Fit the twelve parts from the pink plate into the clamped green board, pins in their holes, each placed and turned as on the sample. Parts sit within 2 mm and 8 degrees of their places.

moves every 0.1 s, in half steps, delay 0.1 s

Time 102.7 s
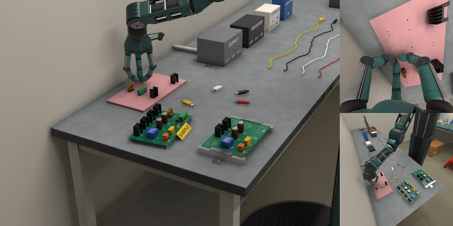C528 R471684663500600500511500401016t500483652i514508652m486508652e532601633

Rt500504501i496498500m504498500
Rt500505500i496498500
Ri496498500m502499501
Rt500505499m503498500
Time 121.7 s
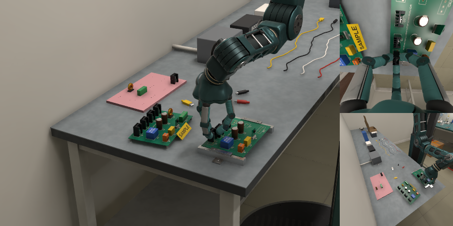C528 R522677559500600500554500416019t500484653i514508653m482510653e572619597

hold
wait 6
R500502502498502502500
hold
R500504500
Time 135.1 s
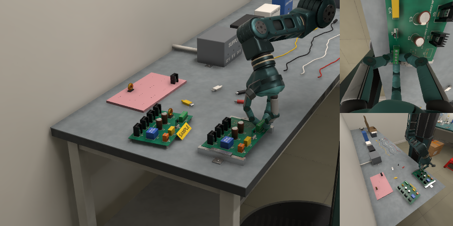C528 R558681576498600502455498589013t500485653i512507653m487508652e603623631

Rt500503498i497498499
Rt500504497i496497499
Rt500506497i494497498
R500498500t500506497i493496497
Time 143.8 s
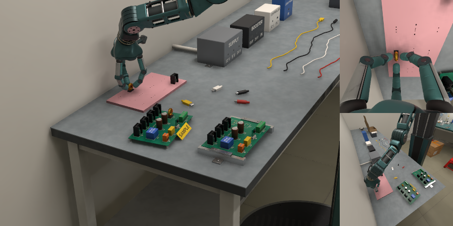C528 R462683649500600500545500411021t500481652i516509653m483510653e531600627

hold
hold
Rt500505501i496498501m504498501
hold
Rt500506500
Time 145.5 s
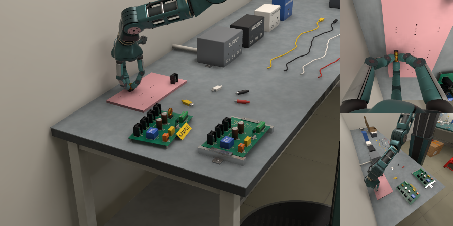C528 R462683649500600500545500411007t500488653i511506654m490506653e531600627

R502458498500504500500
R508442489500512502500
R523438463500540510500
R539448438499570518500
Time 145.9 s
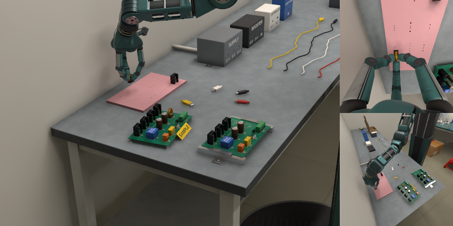C528 R463674647498600500538501408007t500488653i511506654m491505653e535604626

R554466422493588529500
R563480418487594538500
R569492421478594545500
R572498425467590549500
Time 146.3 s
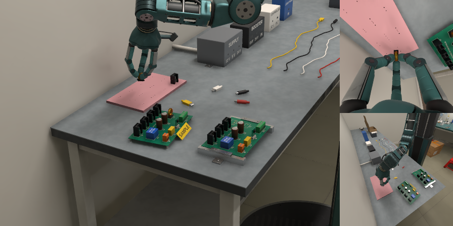C528 R474667631475597501477495403007t500488653i511506654m491505653e548613619

R577502428455586547500
R579504431446580543500
R583504429437576534500
R590504428427572522500
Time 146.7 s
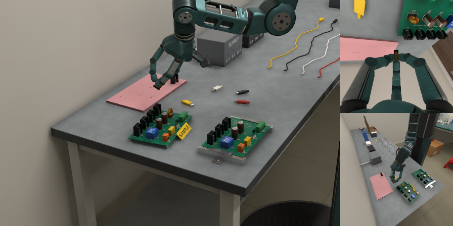C528 R489667616443582496435453440007t500488653i511506654m491505653e571622618

R593502431424570505500
R597502434423566489500
R599502434428566471500
R598500438435566456500
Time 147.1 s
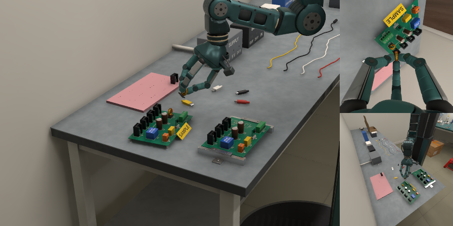C528 R509667601438577485422438508007t500488653i511506654m491505653e593624622

R597500442449566442500
R596500448463566435500
R594504449481566432500
R591510453498566433500
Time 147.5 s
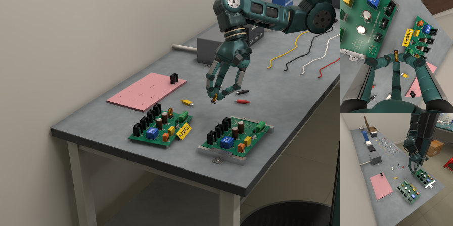C528 R530667589464592483423482562007t500488653i511506654m491505653e600624624

R582518459510562443500
R569526467514554454500
R544538479511534471500
R520544491506516489500
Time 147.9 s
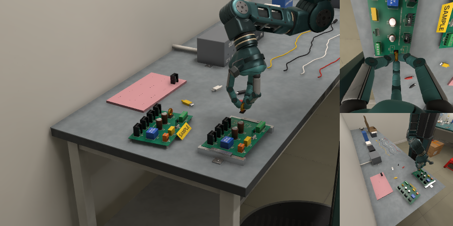C528 R547671582497600498452500588007t500488653i511506654m491505653e600624626

R507538497501506496500
R500526500
R498512500
R500506500
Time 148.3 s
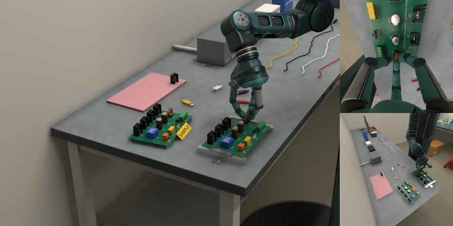C528 R549678581500600500456500590007t500488653i511506654m491505653e600624626

R500502500
hold
hold
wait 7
R502500502500502500500
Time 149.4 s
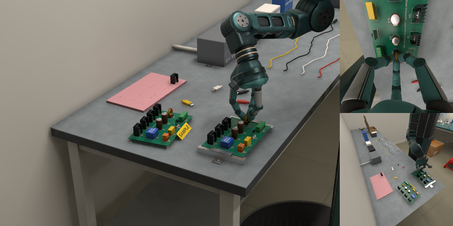C528 R549679581500600499456501590007t500488653i511506654m491505653e600624626

R502502502500504500500
R500504500
R500506500
R500506500
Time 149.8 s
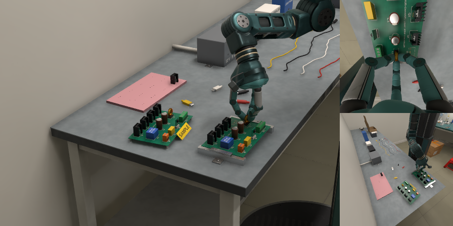C528 R549679581500600499457501590007t500488653i511506654m491505653e601624627

R500506500
R500506500
R500506500
R500506500
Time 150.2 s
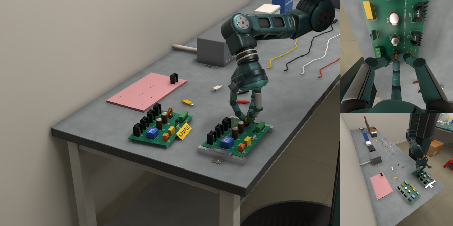C528 R549680581500600499457501590006t500488653i511506654m492505652e601623627

R500500500
hold
hold
hold
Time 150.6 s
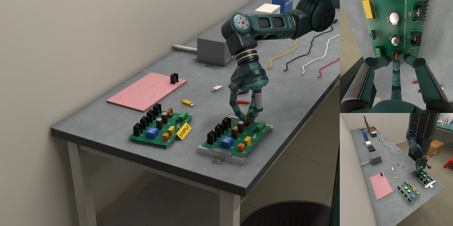C528 R549680582500600499457500590005t500488653i511506654m493504652e601624627

hold
hold
hold
hold
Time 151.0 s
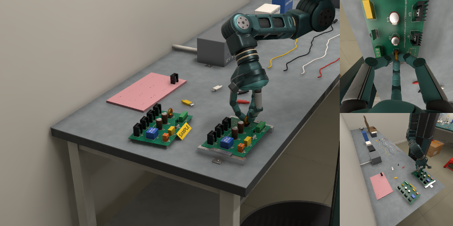C528 R549680582500600499457501590005t500488653i511506654m493504652e601624627

hold
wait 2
R500494500
R500488500
R500490500
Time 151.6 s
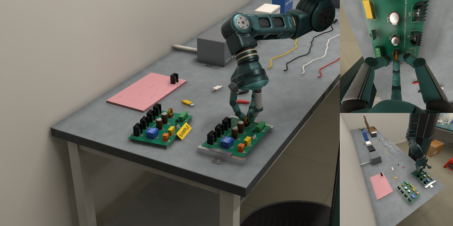C528 R549680581500600499457501590006t500488653i511506654m493504652e601624627

hold
hold
hold
R500500500500500498500
R502502502
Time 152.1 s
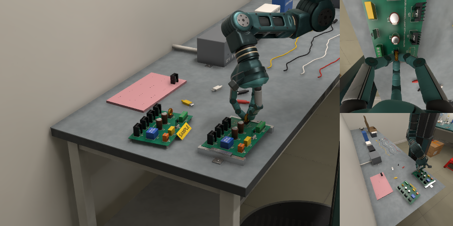C528 R549678582500600499457501590005t500488653i511506654m493504652e601624627

R502502502503500496500
R504502503
hold
R502502502500500498500
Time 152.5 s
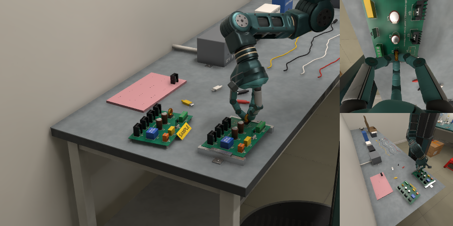C528 R549679582502600500457500590005t500488653i511506654m493504652e600624626

hold
hold
hold
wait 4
R500500500499500504500
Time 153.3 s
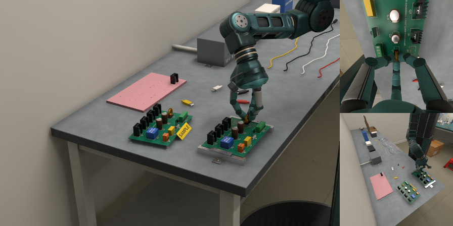C528 R549679582503600501457501590005t500488653i511506654m493504652e600624626

R498502500497498508500
R498502500497498508500
R498504500
R500506500
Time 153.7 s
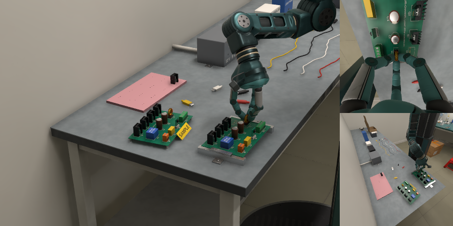C528 R549679582498600499456500590005t500488653i511506654m493504652e602623627

R500508500
R500506500
R500506500
R500506500
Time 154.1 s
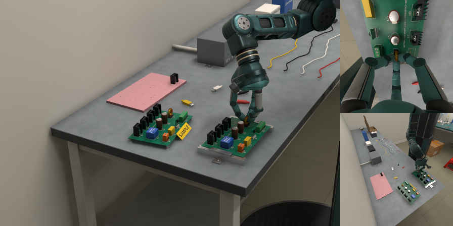C528 R549681582498600499456500590005t500488653i511506654m493504652e602623627

hold
R500502500
Rt500500499i494497496m497502501
Rt500501499i492495496m496502502
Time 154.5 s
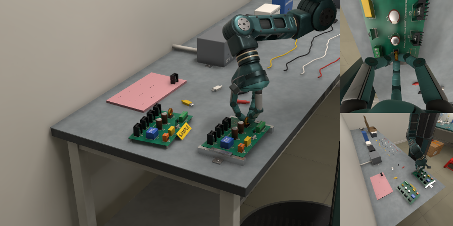C528 R549681582498600499457500590005t500488653i511506654m493504652e602623627

Rm495503502
Rt500503498i492495495
Rt500496499i503502500m496502500
Rm496502500
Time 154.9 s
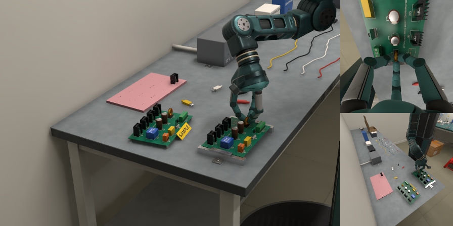C528 R549681582498600499457500590009t500486653i509505653m488507654e602623627

Rt500496499i504502500
Rt500494500i504502500m498501499
Rt500496501
Rt500499501
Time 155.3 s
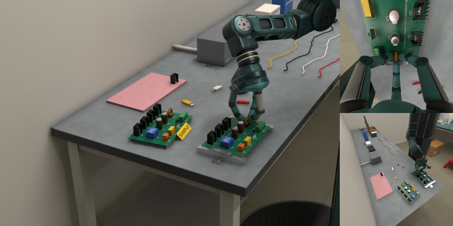C528 R549681582498600499456500590019t500480652i514508653m485509653e602623627

hold
Ri501500499
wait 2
R500492500t500498500i505503500m496502500
R500478500
R495458503500502500500t500498500
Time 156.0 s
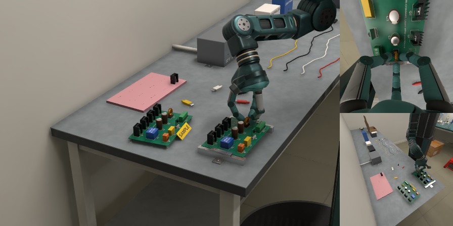C528 R549681582498600499456500590022t500480653i516509652m484509652e602623627

R484444509497506504500
R452448528489514514500
R422462551481524529500
R406480573478530543500
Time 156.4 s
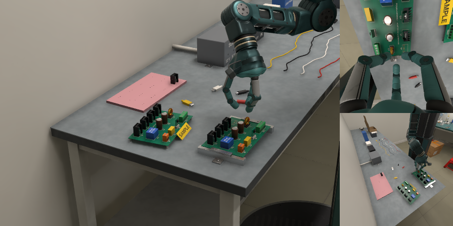C528 R544671584494600496461502592028t500478653i520511653m481511652e602623626

R404494585481530550500
R404502595492528545500
R407504602502528535500
R410502606509526520500
